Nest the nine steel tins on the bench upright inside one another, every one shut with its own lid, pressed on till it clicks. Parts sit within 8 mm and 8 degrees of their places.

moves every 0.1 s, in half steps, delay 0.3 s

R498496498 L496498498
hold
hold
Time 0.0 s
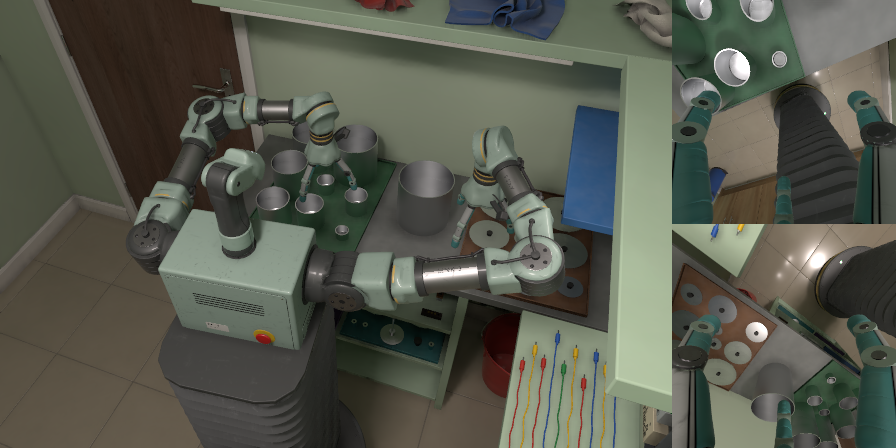C547 R577747476500600500403500522142t500418647i571541647m429541647e586702408 L484761529500600500598500478142t500582647i571459647m429459647e414709532

hold
R496498496
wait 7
R496498494500502500500
R496500490502504502500
R496504486502506504500
R494506484502508506500e502514488
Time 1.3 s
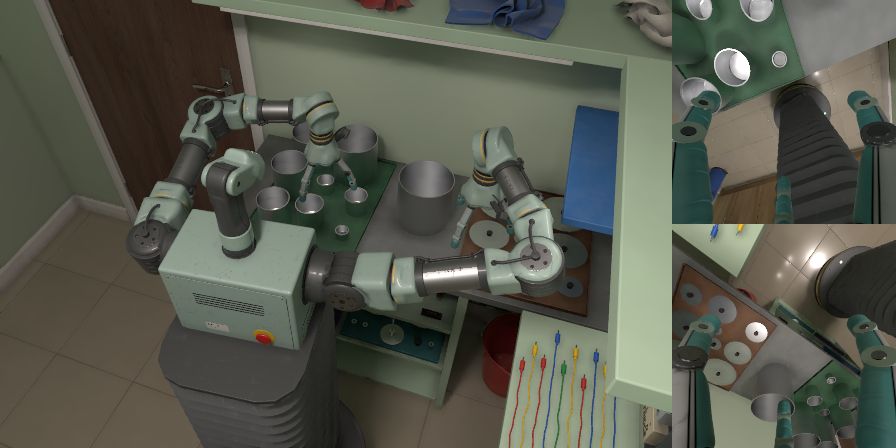C547 R576748476500600500403500522142t500418647i571541647m429541647e586702408 L484761529500600500598500478142t500582647i571459647m429459647e414709532

R492508482502508506500
R490510482502510508500
R486512482502510508500e506532486
R484514482502510510500e506534486
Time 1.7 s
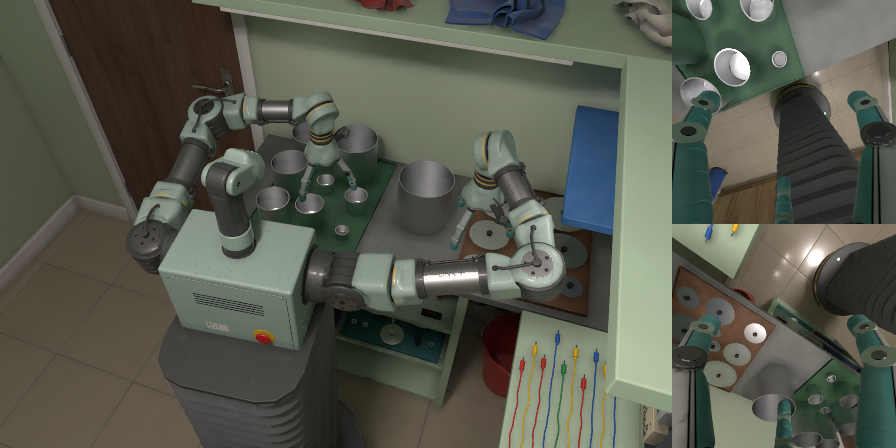C547 R576749475497600501403497526142t500418647i571541647m429541647e587705406 L484761529500600500598500478142t500582647i571459647m429459647e414709532

R480516482502510510500e506538488
R476518486502510512500e506540490
R472520488502510514500e506544496
R466522492502508514500e508550500
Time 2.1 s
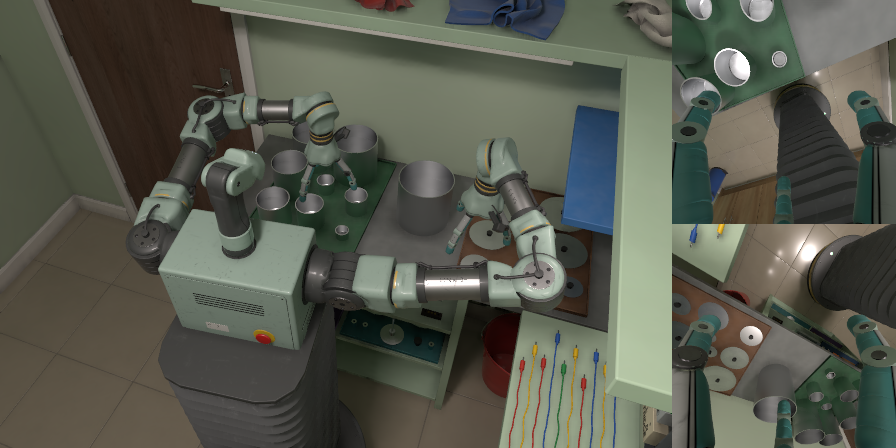C547 R574751472493600502405493531142t500418647i571541647m429541647e587709404 L484760529500600500598500478142t500582647i571459647m429459647e414709532

R462520496502506514500e508550508 L498496498
R456520500502504514500e512554516
R452518506502502514500e510554524
R448516510500500512500e510556532
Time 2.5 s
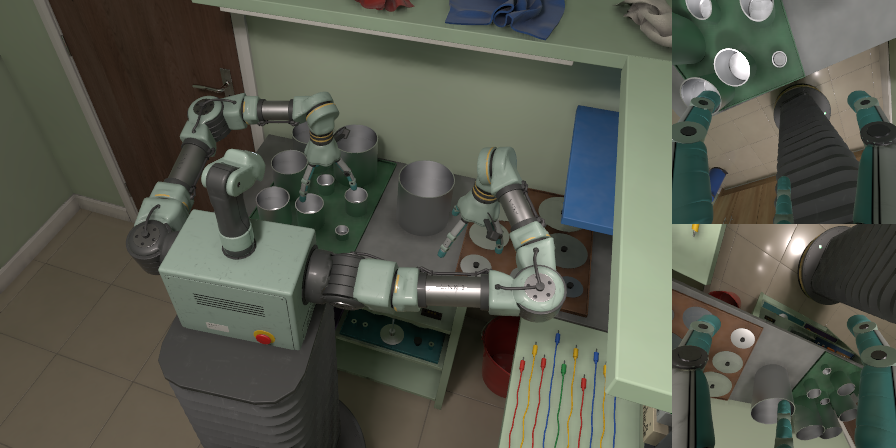C547 R570754471486599504408485535142t500418647i571541647m429541647e588716402 L484761529500600500598500478142t500582647i571459647m429459647e414709532

R444510513500498510500e510552542
R442506515500496508500e508544550 Le504498498
R440502517500494506500e508538554
R438498519500492504500e505528560 Le502500498
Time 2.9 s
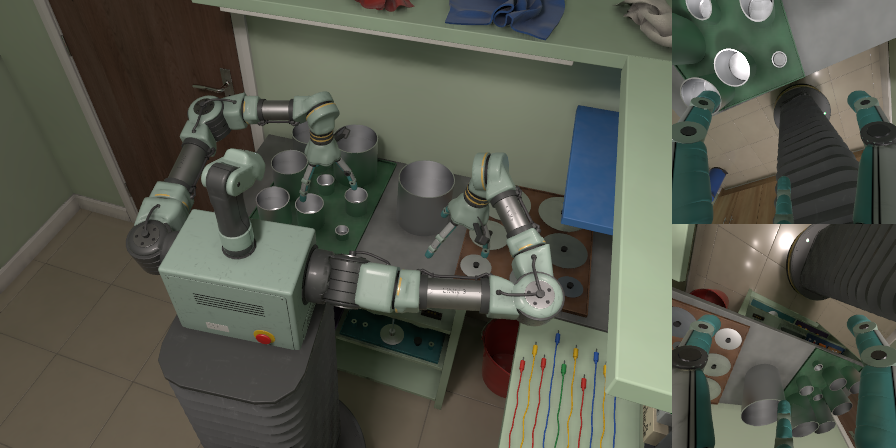C547 R563757472479598505409479536142t500418647i571541647m429541647e590724405 L484760529500600500598500478142t500582647i571459647m429459647e414709532

R438492519500490502500e505520566
R440488519498490498500e503508568 Le504498498
R444484517498490496500e501500570
R446482516498490492500e499490568 Le504498498
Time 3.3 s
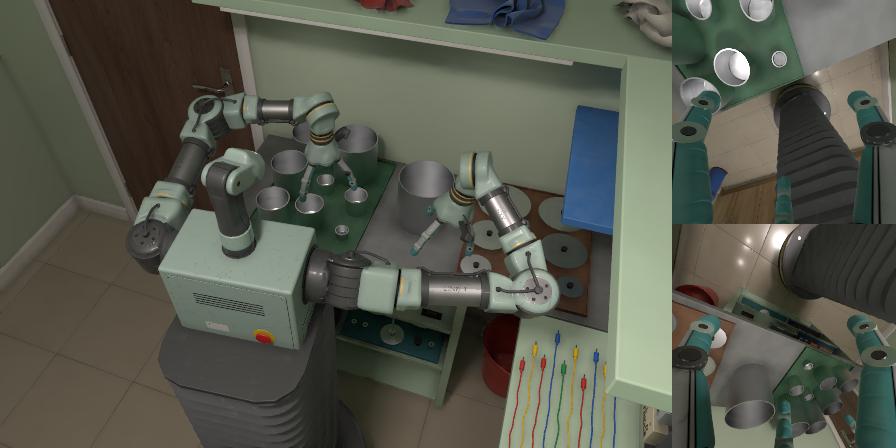C547 R554758475476597504409476534142t500418647i571541647m429541647e591730412 L484760529500600500598500478142t500582647i571459647m429459647e414708532

R450478514498490490500e497482566 Le506506500
R454478512498492488500e495478560
R460476508498492488500e493470556
R464476506500494486500e494468550
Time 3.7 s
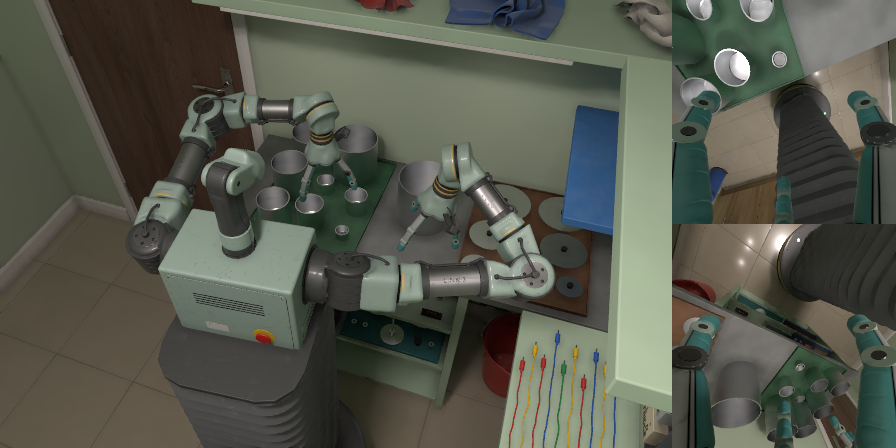C547 R546756478478598502407478529142t500418647i571541647m429541647e591731423 L484760529500600500598500478142t500582647i571459647m429459647e414708531

R468476504500494484500e494466546
R472478502500496484500e492464542
R476478500500496484500e490464540
R480480500500496486500e490464532
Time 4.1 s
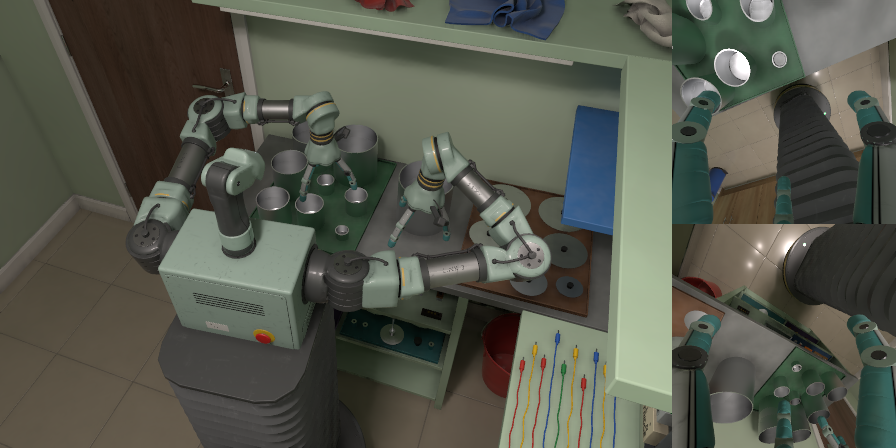C547 R540753480485599500404485525142t500418647i571541647m429541647e590726432 L484760529500600500598500478142t500582647i571459647m429459647e414708532

R484480498500498486500e492466526
R486484498500498488500e492468520
R490484496500500490500
R490488496500500492500
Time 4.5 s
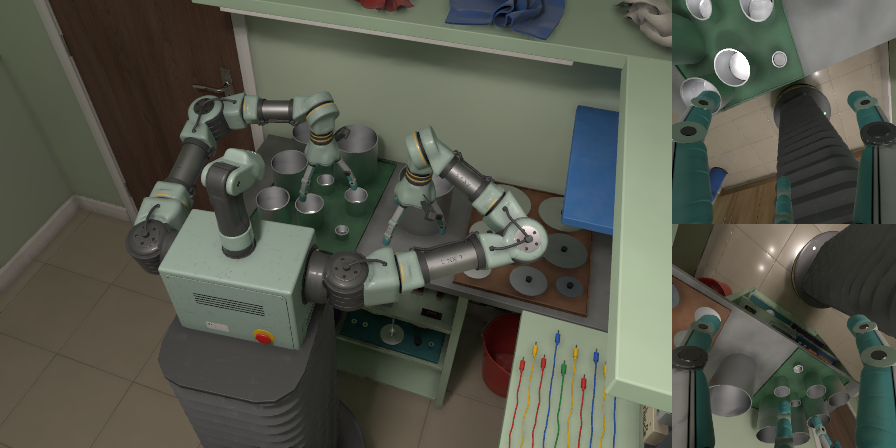C547 R537750480493600500403493523142t500418647i571541647m429541647e589721438 L484760529500600500598500478142t500582647i571459647m429459647e414709531

R494490496500500494500
R494494498
hold
hold
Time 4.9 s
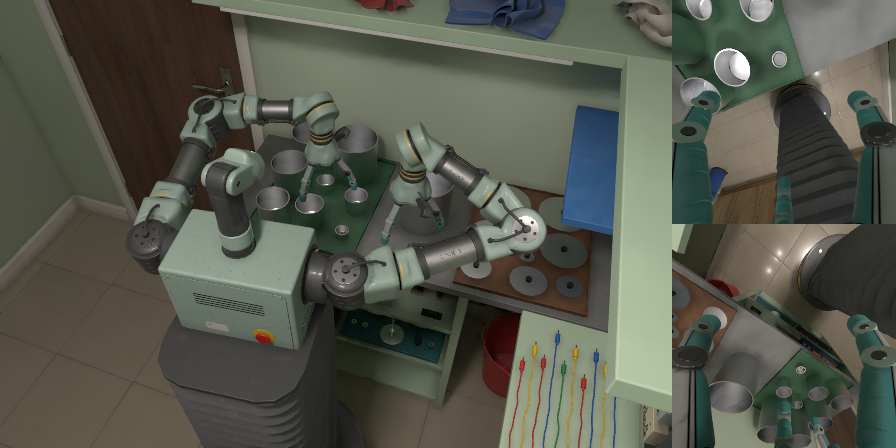C547 R536748480499600500403499523142t500418647i571541647m429541647e588716441 L484760529500600500598500478142t500582647i571459647m429459647e414709532

hold
hold
hold
R496496498
R494494496
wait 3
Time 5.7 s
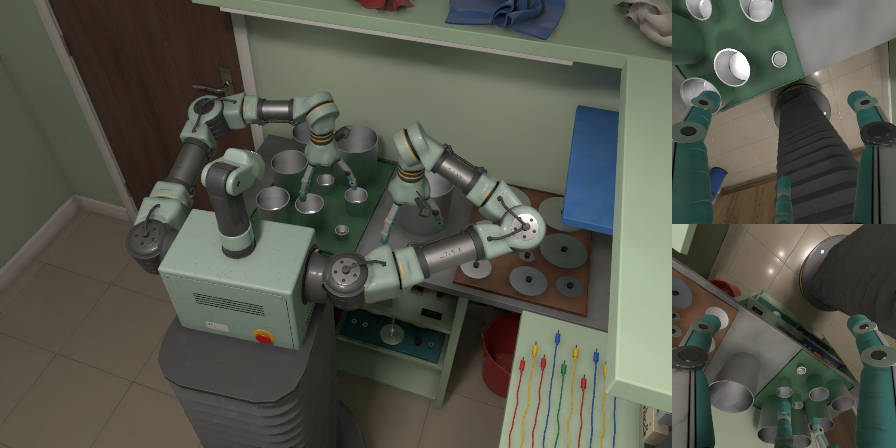C547 R536748480500600500403500523142t500418647i571541647m429541647e587715442 L484760529500600500598500478142t500582647i571459647m429459647e414709532

R498492500t500502500i499499500m501499500 L472496496
R502488502t500510500i492495500m508495500 L444496491
R506482508t500512500i490494500m510494500 L408494487
R510482512t500510500i491495500m509495500 L380492483
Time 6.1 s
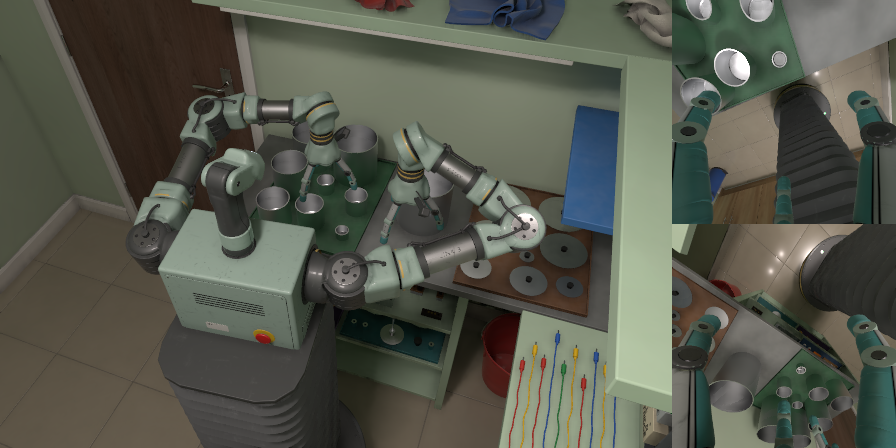C547 R535747480500600500403500523142t500418647i571541647m429541647e587715442 L484760529500600500598500478142t500582647i571459647m429459647e414709532

R514480518500498498500t500507499i491495499m509495499 L362490483
R520482522500494498500t500506500i491495500m509495500 L354490481e366506503
R526484526500492500500t500505500i491495500m509495500 L354490481e364506495
R532490530500490500500t500506500i490494500m510494500 L354492479e362508487
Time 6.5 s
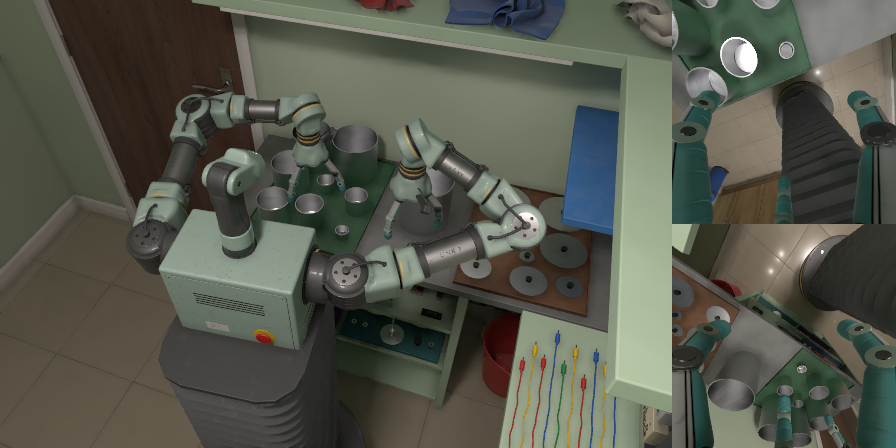C547 R537746481500600500403500523124t500430647i561535647m439535647e587714442 L474760528500600500597500478142t500582647i571459647m429459647e403708533

R536494534502490500500t500507500i490494500m510494500 L354490481e360504477
R536498534502490498500t500508500i496498500m504498500 L352490481e358504467
R534504534502488498500t500508500i496498500m504498500 L352490481
R534508534500488498500t500508500 L352492479
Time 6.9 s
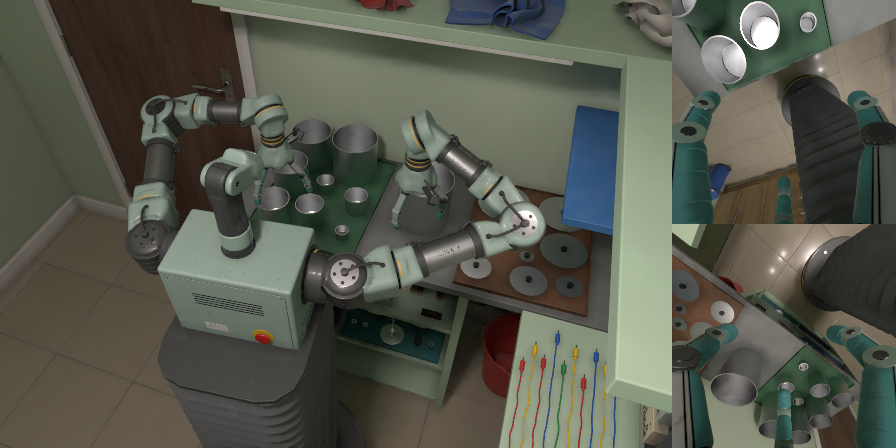C547 R540744485500600500402500519103t500437647i550529647m450529647e587713441 L451759525501600500598499478142t500582647i571459647m429459647e382709533

R532516532500488498500t500499500i496498500m504498500 L352492479
R532520530500488500500t500507500i484491498m516491498 L352492479
R530526528500488500500t500503500i499500500m501500500 L352490481
R530528524500486500500t500511499i492495499m508495499 L354490481
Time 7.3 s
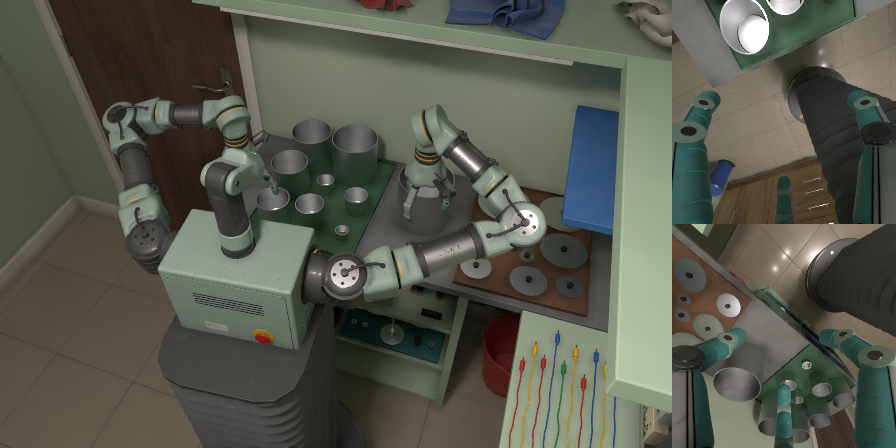C547 R546744491500600500401500513087t500447647i544525647m456525647e587712441 L429758522501600500598500478142t500582647i571459647m429459647e359710527

R526530522500488498500t500500499i507504501m493504501 L354490481
R524530518502488498500t500498500 L354492479
R518530514502490500500 L356492479
R514526510502490500500i503502500m497502500 L364492481
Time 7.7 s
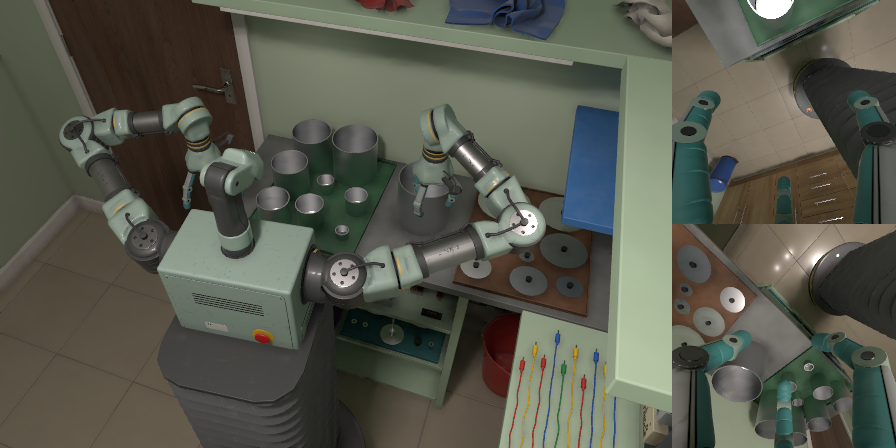C547 R551748496500600499400500506073t500453647i537522646m463522646e587714441 L406756520501600500597499478142t500582647i571459647m429459647e337711514

R512522508500492500500 L384492483
R510518506500494500500 L408494487
L442496491
hold
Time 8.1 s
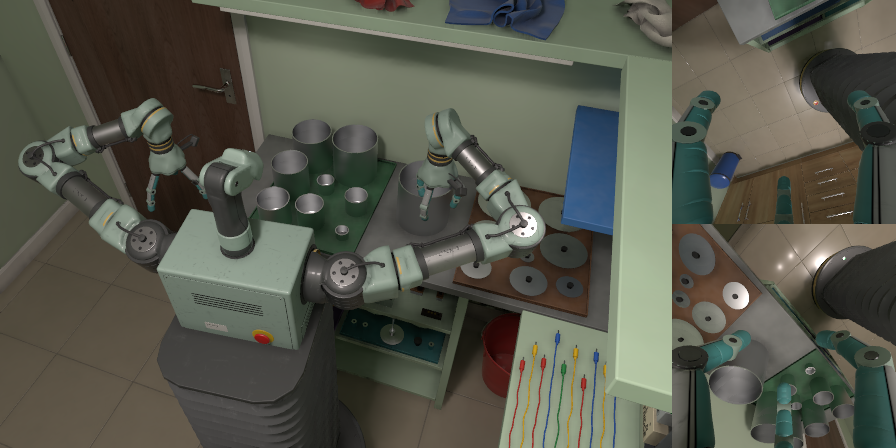C547 R555753499500600500400500500081t500451647i542524647m458524647e588716440 L383755517501600500597499478142t500582647i571459647m429459647e319715495

L490496496
hold
hold
hold
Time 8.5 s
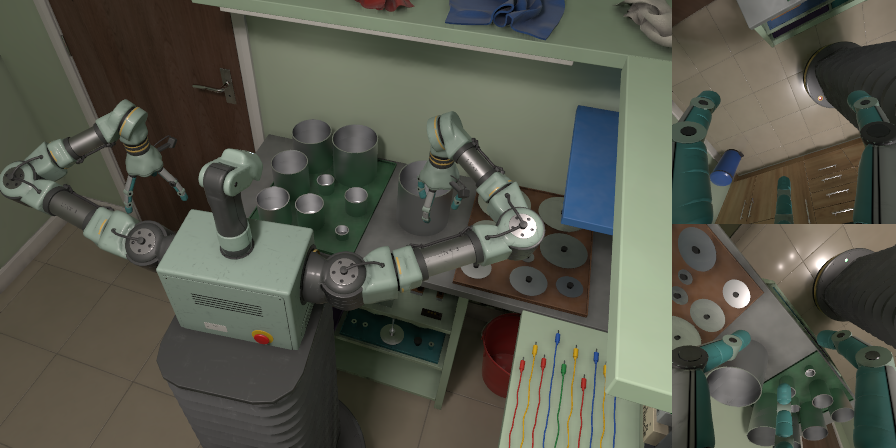C547 R556756500500600500400500498082t500451647i542525647m458525647e588717441 L371755515501600500597499478142t500582647i571459647m429459647e312719484

hold
hold
R500498498 L500496498
R502498498
hold
L498496496
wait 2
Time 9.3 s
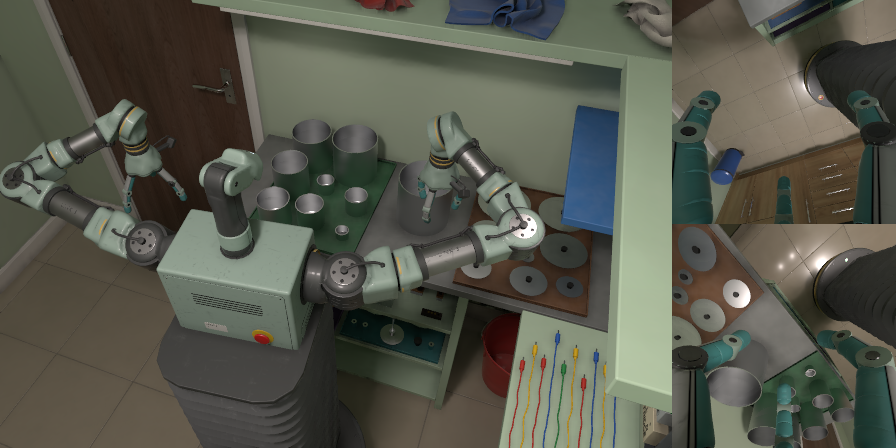C547 R556756500500600500400500498082t500451647i542525647m458525647e588717440 L371755515500600500598500478142t500582647i571459647m429459647e312718484

hold
L500498498 B501500503
B504499512
B508498525
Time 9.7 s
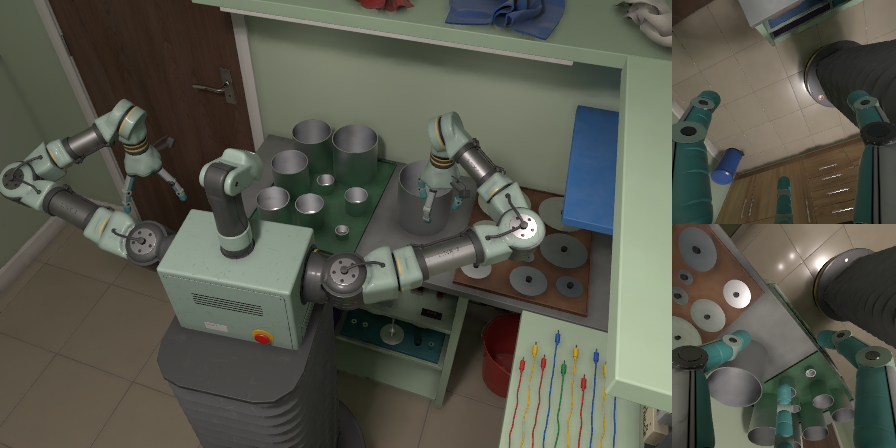C547 R556756500500600500400500498082t500451647i542525647m458525647e588717440 L371754515500600500598500478142t500582647i571459647m429459647e312718484

B513497539
B518497551
B522496562
B524496571
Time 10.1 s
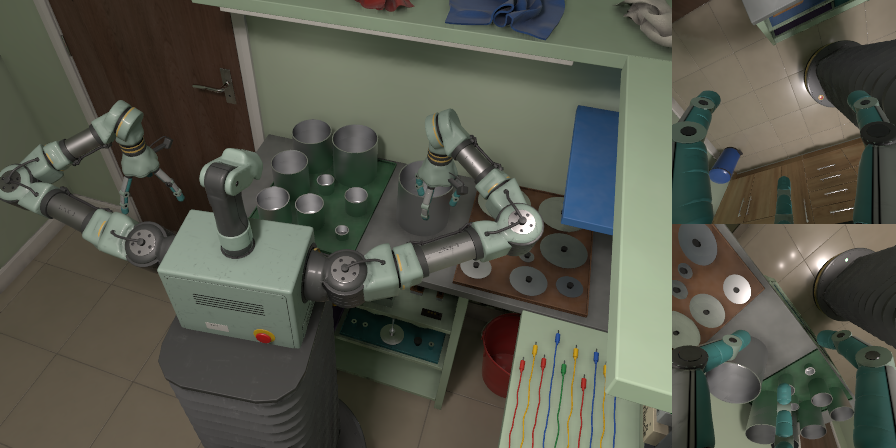C547 R554755504500600500400500495082t500451647i542525647m458525647e588717446 L369754513500600500598500481142t500582647i571459647m429459647e311718482

B526495577
B528495582
B529495584
B528496584
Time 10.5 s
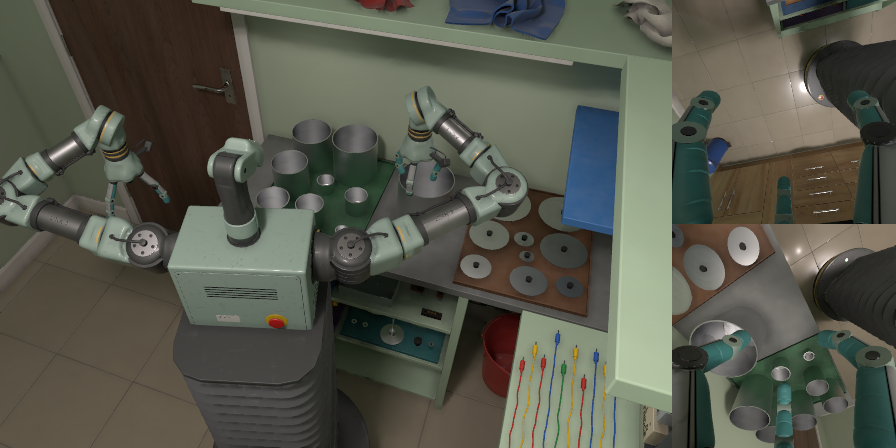C547 R543756529500600500402500479082t500451647i542525647m458525647e585717477 L358755509500600500600500497142t500582647i571459647m429459647e306718467

B527496580
B525496574
B523496566
B519496556
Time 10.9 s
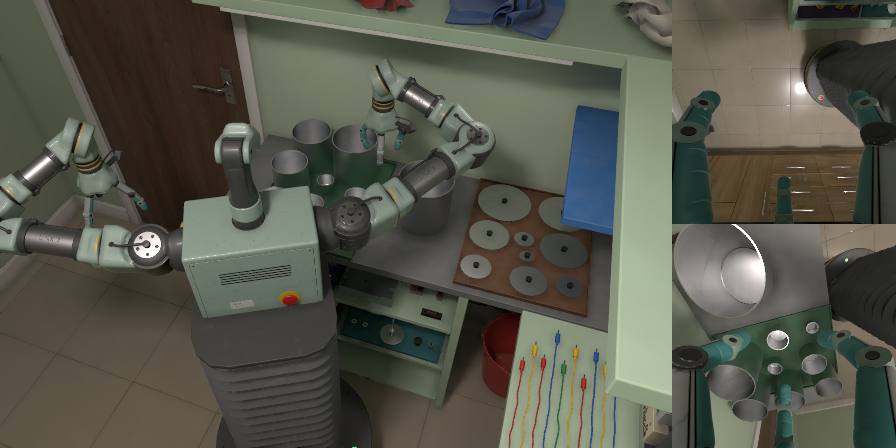C547 R521756559500600500410500457082t500451647i542525647m458525647e574717517 L345754497500600500598500519142t500582647i571459647m429459647e304718445

B515497545
B511498532
B506499518
hold
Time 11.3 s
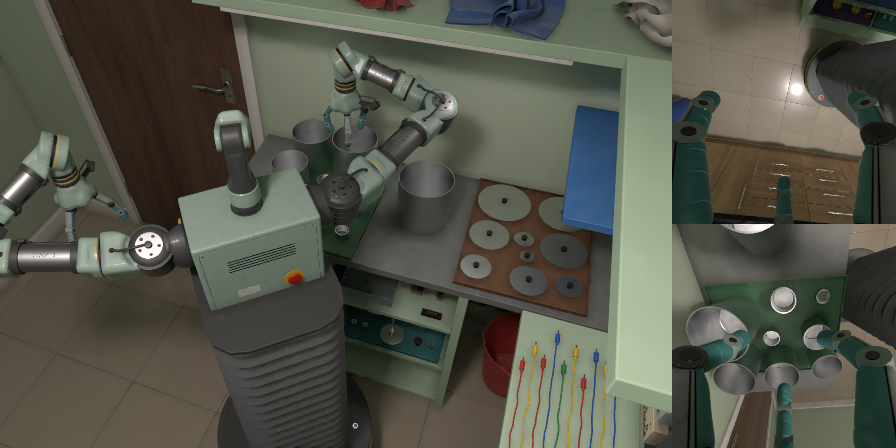C547 R497756579500600500419500441082t500451647i542525647m458525647e557717548 L336755486500600500593500537142t500582647i571459647m429459647e305719427

hold
hold
hold
hold
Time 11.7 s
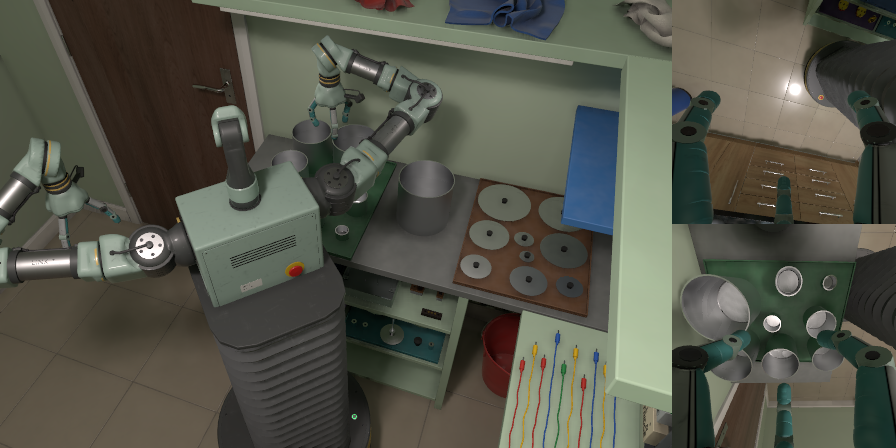C547 R488756585500600500423500436082t500451647i542525647m458525647e550717558 L333755482500600500590500543142t500582647i571459647m429459647e307719421

hold
hold
hold
hold
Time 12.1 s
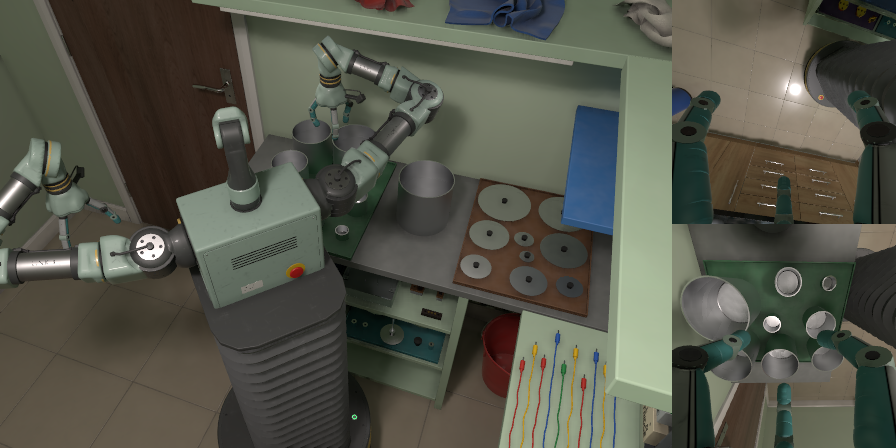C547 R489756584500600500423500436082t500451647i542525647m458525647e550717558 L334754482500600500590500543142t500582647i571459647m429459647e307718421

R510512512500496500500
R516528530500490500500
R528552554500482500500
R535568572500476500500
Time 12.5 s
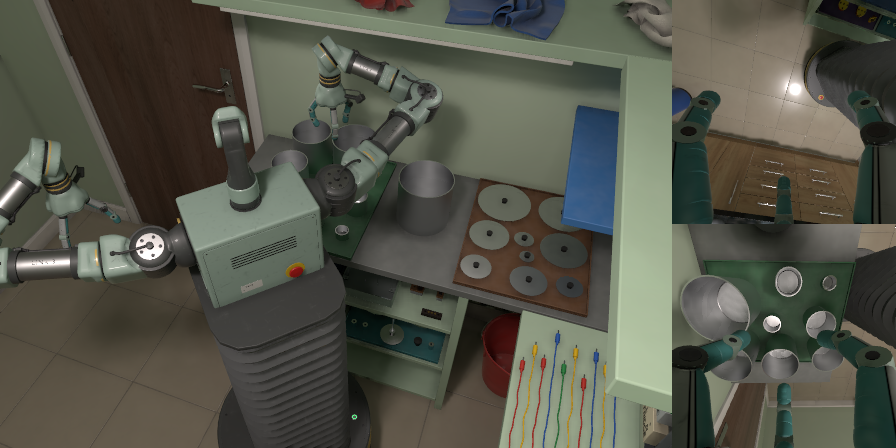C547 R489756585500600500423500436082t500451647i542525647m458525647e550717558 L334755482500600500590500543142t500582647i571459647m429459647e307718421

R543580584500470500500
R547584590502466500500
R547586590502462500500
R547588590502462500500
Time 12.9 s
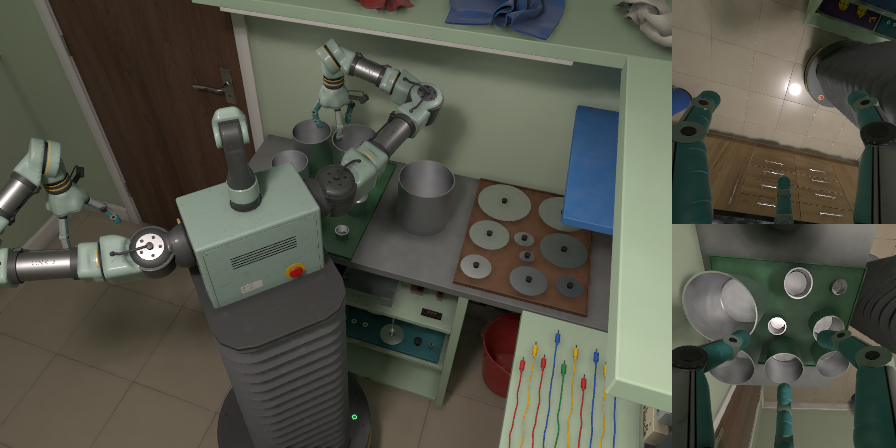C547 R492762591500600499428500431082t500451647i542525647m458525647e551720557 L334755482500600500590500543142t500582647i571459647m429459647e307718421

R545588586502464500500
R543584584502468500500 L500498498
R535570570502474500500
R530554554502482500500
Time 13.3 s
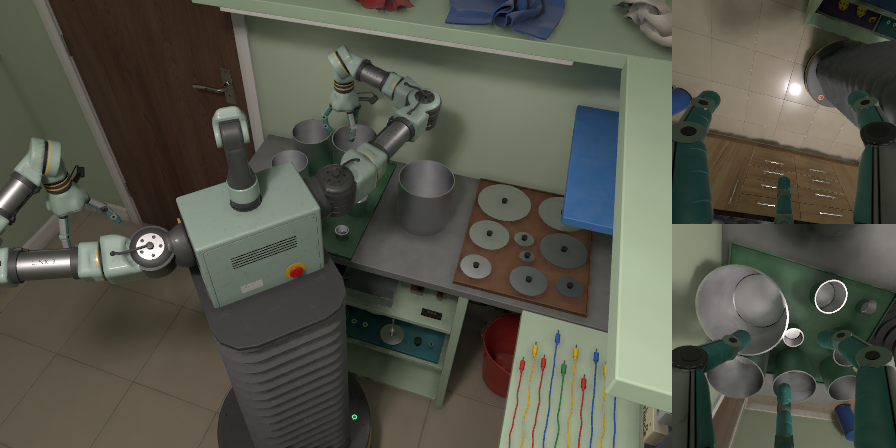C547 R499776606500600499443499418082t500451647i542525647m458525647e550724558 L334755482500600500590500543142t500582647i571459647m429459647e307718421

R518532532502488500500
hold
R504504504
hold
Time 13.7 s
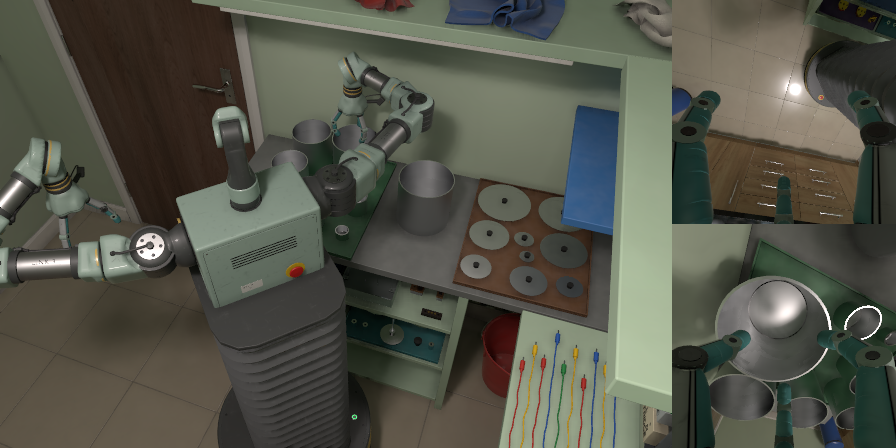C547 R505788618500600499456499410082t500451647i542525647m458525647e547729561 L334755482500600500590500543142t500582647i571459647m429459647e307718421

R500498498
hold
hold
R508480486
